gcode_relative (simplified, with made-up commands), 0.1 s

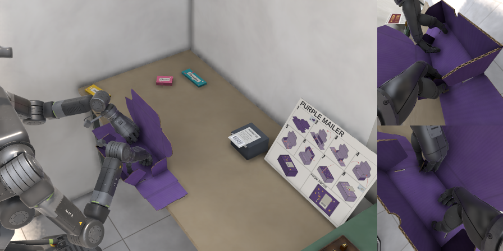R 446 -55 797, 1 1 -100, 90 43 2, 56, tips 13 10 124, 22 81 125, 4 81 125, -12 84 122, -28 85 109. L 493 94 804, 36 11 -93, -19 98 4, 0, tips 19 -41 123, 21 -54 125, 5 -51 124, -12 -48 121, -28 -51 109. Base. Camera -50 -1238 2166, 40 63 -67, 84 -54 0

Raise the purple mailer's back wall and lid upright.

T1 G91 G1 X0.0 Y0.0 Z0.0 A0.0 B0.0 C0.0 S55.4
T2 G91 G1 X2.0 Y-3.0 Z-1.8 A-0.7 B1.9 C2.7 S0.6
T2 M100 (thumb) -0.9 1.0 0.7
